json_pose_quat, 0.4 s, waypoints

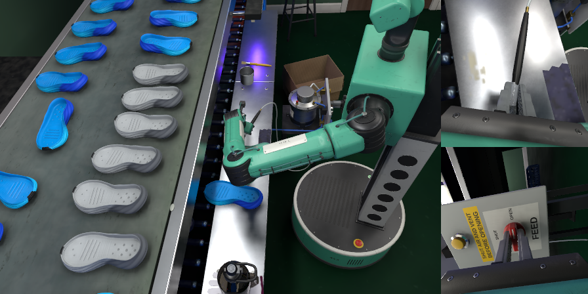R 230 -530 455, 96 26 -1, 0 0 -100, 12. L 555 29 715, -6 -47 -88, -99 12 0, 13. Base. Camera 151 981 1920, 32 -53 -78, -92 -38 -11
{"right": {"position": [0.230, -0.530, 0.455], "rotation": [0.560, -0.564, 0.430, -0.429], "gripper": 0.012}, "left": {"position": [0.555, 0.029, 0.715], "rotation": [0.182, 0.643, -0.726, 0.162], "gripper": 0.013}, "base": [0.000, 0.000, 0.000]}

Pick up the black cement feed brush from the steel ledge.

{"right": {"position": [0.231, -0.528, 0.457], "gripper": 0.050}, "left": {"position": [0.556, 0.029, 0.713], "rotation": [0.180, 0.643, -0.726, 0.165], "gripper": 0.000}}
